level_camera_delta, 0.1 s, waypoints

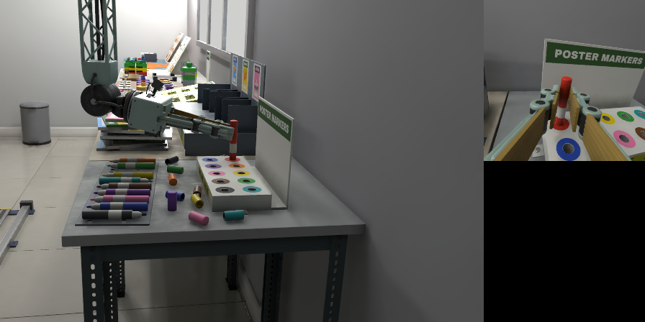R -31 276 1258, 98 19 -11, -11 0 -99, 18. Base. Camera 388, 1 27 96, 100 -4 0

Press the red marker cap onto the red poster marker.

R500501500501500503514 B500500500
